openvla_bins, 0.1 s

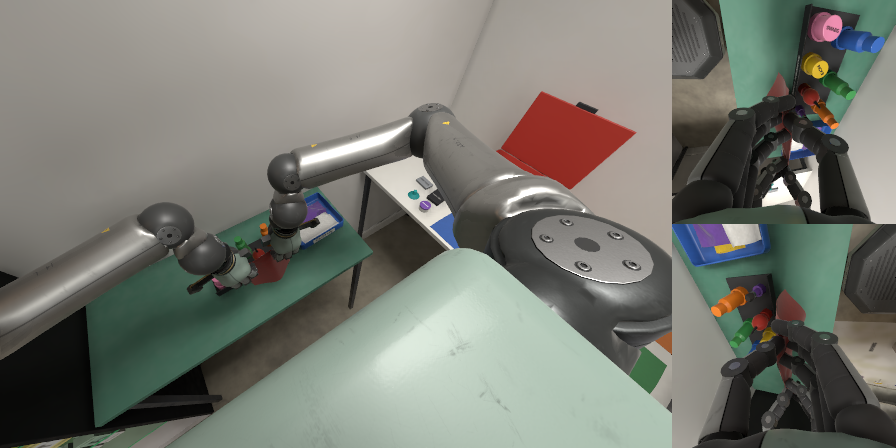R -158 73 693, -26 44 86, 51 82 -26, 0, tips 0 -8 146, 23 -4 144, 0 7 148, -23 -3 145. L -249 128 657, -3 32 95, -57 -78 24, 0, tips 0 8 145, 23 3 145, 0 -8 149, -23 4 145. Base. Camera 811, 0 -57 -82

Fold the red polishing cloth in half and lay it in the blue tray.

127 128 127 128 128 128 0 128 128 128 128 128 128 128 128 128 128 128 128 128 128 128 128 128 128 0 128 128 128 128 128 128 128 128 128 128 128 128 129 126 128
